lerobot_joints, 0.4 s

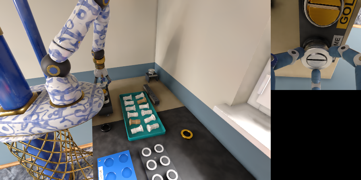R joints -7 37 53 144 -79 19 -35, 199 274 881, -6 20 -98, -96 26 11, 47, tips 0 -30 145, 29 16 145, -27 16 146. Torso joints 582. Base. Camera 330 -597 1354, 10 84 -53, 99 -13 -3
{"j1.pos": -7.0, "j2.pos": 36.8, "j3.pos": 53.2, "j4.pos": 144.3, "j5.pos": -78.9, "j6.pos": 19.4, "j7.pos": -35.2, "grip.pos": 33, "thumb_x.pos": 0.0, "thumb_y.pos": -30.5, "thumb_z.pos": 145.4, "index_x.pos": 28.7, "index_y.pos": 16.4, "index_z.pos": 145.3, "middle_x.pos": -26.9, "middle_y.pos": 15.8, "middle_z.pos": 145.9, "t1.pos": 581.5, "forward.pos": 0.0, "left.pos": 0.0, "turn_left.pos": 0.0}

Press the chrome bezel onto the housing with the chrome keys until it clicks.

{"j1.pos": -11.6, "j2.pos": 38.0, "j3.pos": 48.5, "j4.pos": 144.0, "j5.pos": -87.8, "j6.pos": 18.1, "j7.pos": -26.6, "grip.pos": 22, "thumb_x.pos": 0.0, "thumb_y.pos": 8.4, "thumb_z.pos": 122.4, "index_x.pos": -16.6, "index_y.pos": -9.6, "index_z.pos": 110.0, "middle_x.pos": 16.9, "middle_y.pos": -9.3, "middle_z.pos": 110.6, "t1.pos": 580.8, "forward.pos": 0.0, "left.pos": -0.1, "turn_left.pos": 0.0}
